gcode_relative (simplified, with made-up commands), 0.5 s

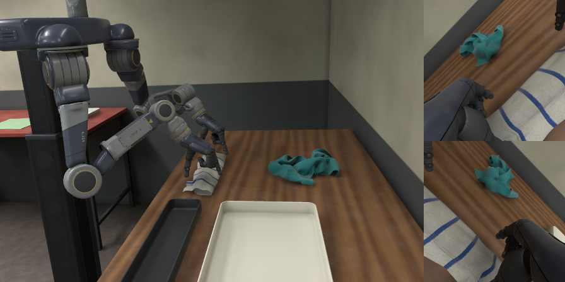R 408 -54 903, 0 0 -100, 98 19 0, 64, tips 15 -7 124, 15 100 125, 6 44 74, -10 40 66, -21 39 60. L 408 173 904, 0 0 -100, -98 18 0, 59, tips 15 4 125, 15 -98 126, 6 -43 74, -10 -40 66, -22 -39 59. Base. Camera 639 -1202 1351, -16 95 -28, 99 15 -6

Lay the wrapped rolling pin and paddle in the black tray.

T1 G91 G1 X-0.3 Y0.7 Z-35.4 A0.0 B0.0 C0.0 S63.7
T2 G91 G1 X-0.7 Y0.6 Z-35.9 A0.0 B-0.2 C0.0 S52.8
T2 M100 (thumb) 0.1 5.2 -1.2
T2 M100 (index) 0.1 -4.5 -1.4
T2 M100 (middle) -0.4 -0.1 1.7
T2 M100 (ring) 0.0 0.1 0.9
T2 M100 (little) -0.1 0.0 1.5
